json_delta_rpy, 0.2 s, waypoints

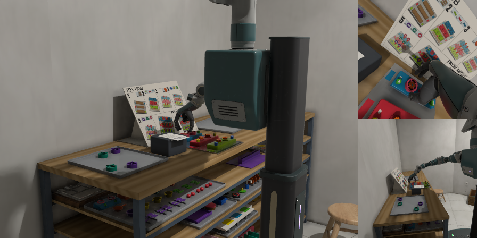R 575 -442 68, -1 0 -100, 100 3 -1, 52, tips 15 13 124, 24 80 126, 6 80 125, -10 41 61, -22 40 55. Base. Camera -500 1061 484, 58 -79 -20, -80 -59 0

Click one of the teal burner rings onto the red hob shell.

{"arm": {"position": {"x": -2.0, "y": 36.4, "z": 30.2}, "rotation": {"roll": 0.0, "pitch": 0.1, "yaw": 0.1}, "thumb": {"thumb_x": 0.2, "thumb_y": 0.1, "thumb_z": 0.0}, "index": {"index_x": -0.2, "index_y": 0.4, "index_z": 0.0}, "ring": {"ring_x": 0.0, "ring_y": -1.0, "ring_z": 5.0}, "little": {"little_x": 1.0, "little_y": -1.0, "little_z": 4.0}}}
